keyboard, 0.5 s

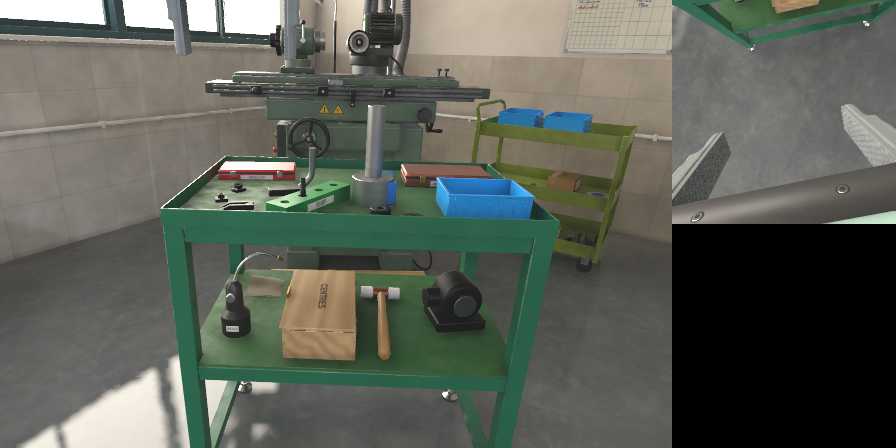R -113 -7 550, -2 99 13, 100 2 0, 110. Base. Camera 316, 1 35 93, 100 -2 0

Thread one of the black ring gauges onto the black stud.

B 36 -7 3.3
